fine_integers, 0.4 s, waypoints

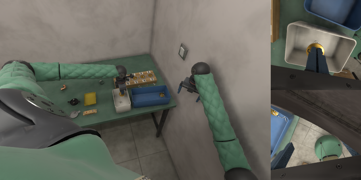R 736 76 248, 0 0 -100, 0 -100 0, 110. L 591 504 125, 0 0 -100, -63 -78 0, 2. Camera 127 53 900, 53 38 -76, 58 -82 0
73595,7630,24783,31411,0,-18,11000,59108,50418,12527,29607,-10451,-32,164

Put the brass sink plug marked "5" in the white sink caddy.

73614,7637,24767,31420,0,-5,11000,60507,52232,5163,29634,-10455,-3,0
